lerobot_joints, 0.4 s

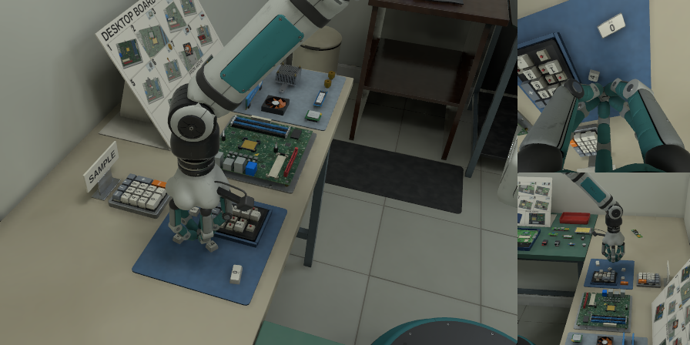R joints -30 59 79 0 41 -2, 599 314 61, 0 0 -100, 85 53 0, 14, tips 0 -15 147, 15 -5 146, 9 13 146, -8 12 146, -13 -4 146. Torso joints 778. Camera 206 845 749, 36 -68 -64, -87 -49 3
{"j1.pos": -30.2, "j2.pos": 59.5, "j3.pos": 79.0, "j4.pos": 0.0, "j5.pos": 41.3, "j6.pos": -1.7, "grip.pos": 9, "thumb_x.pos": 0.0, "thumb_y.pos": -15.1, "thumb_z.pos": 146.6, "index_x.pos": 14.7, "index_y.pos": -4.8, "index_z.pos": 146.1, "middle_x.pos": 9.2, "middle_y.pos": 12.7, "middle_z.pos": 145.7, "ring_x.pos": -8.4, "ring_y.pos": 12.2, "ring_z.pos": 146.3, "little_x.pos": -13.4, "little_y.pos": -4.3, "little_z.pos": 145.9, "t1.pos": 778.3}

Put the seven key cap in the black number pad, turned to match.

{"j1.pos": -28.2, "j2.pos": 57.9, "j3.pos": 82.3, "j4.pos": -0.1, "j5.pos": 39.8, "j6.pos": 38.0, "grip.pos": 0, "thumb_x.pos": 0.0, "thumb_y.pos": -11.0, "thumb_z.pos": 144.6, "index_x.pos": 11.9, "index_y.pos": -4.1, "index_z.pos": 144.6, "middle_x.pos": 8.2, "middle_y.pos": 10.7, "middle_z.pos": 145.7, "ring_x.pos": -7.4, "ring_y.pos": 9.2, "ring_z.pos": 145.3, "little_x.pos": -10.8, "little_y.pos": -3.8, "little_z.pos": 144.5, "t1.pos": 778.3}
